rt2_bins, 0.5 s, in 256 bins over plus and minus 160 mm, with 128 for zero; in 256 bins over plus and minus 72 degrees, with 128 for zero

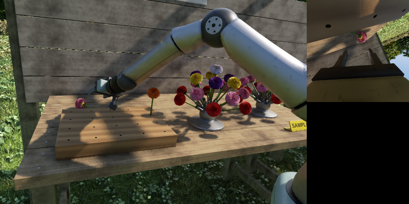R 861 -79 88, 87 -17 -46, 34 89 31, 63. Base. Camera 205 537 349, 49 -82 -30, -84 -53 8

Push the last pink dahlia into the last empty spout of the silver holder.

0 152 135 108 127 129 141 108 128 128 128
